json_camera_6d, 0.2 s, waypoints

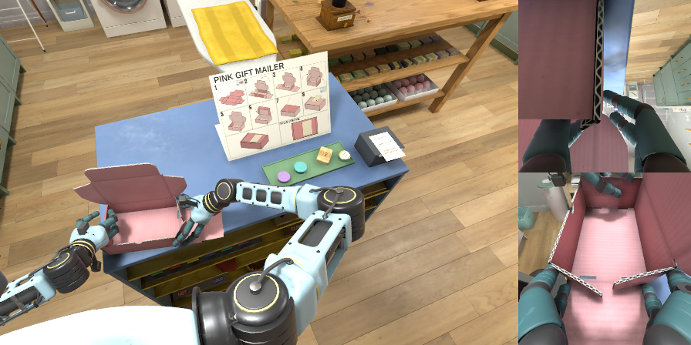R -240 154 854, -75 48 45, -20 -82 54, 112, tips 18 -67 130, 19 83 120, -19 63 132, -19 -60 133. L -456 137 816, -15 -37 92, -99 12 -12, 3, tips 18 3 128, 19 -17 133, -19 -24 131, -19 15 131. Base. Camera 1627, 2 -56 -83
{"right": {"position": [-0.240, 0.154, 0.854], "rotation": [-0.628, -0.317, -0.711, -0.196, -0.819, 0.539], "gripper": 0.112, "thumb": [0.018, -0.067, 0.130], "index": [0.019, 0.083, 0.120], "middle": [-0.019, 0.063, 0.132], "ring": [-0.019, -0.060, 0.133]}, "left": {"position": [-0.456, 0.137, 0.816], "rotation": [0.062, 0.922, 0.383, -0.986, 0.115, -0.118], "gripper": 0.003, "thumb": [0.018, 0.003, 0.128], "index": [0.019, -0.017, 0.133], "middle": [-0.019, -0.024, 0.131], "ring": [-0.019, 0.015, 0.131]}, "base": [0.000, 0.000, 0.000]}

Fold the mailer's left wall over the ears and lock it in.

{"right": {"position": [-0.243, 0.159, 0.857], "rotation": [-0.624, -0.322, -0.712, -0.194, -0.818, 0.541], "gripper": 0.112, "thumb": [0.019, -0.062, 0.132], "index": [0.019, 0.075, 0.125], "middle": [-0.019, 0.063, 0.133], "ring": [-0.019, -0.063, 0.132]}, "left": {"position": [-0.455, 0.139, 0.818], "rotation": [-0.018, 0.929, 0.370, -0.978, 0.060, -0.198], "gripper": 0.000, "thumb": [0.019, -0.018, 0.115], "index": [0.019, -0.005, 0.130], "middle": [-0.019, -0.024, 0.132], "ring": [-0.019, 0.015, 0.131]}, "base": [0.000, 0.001, 0.000]}
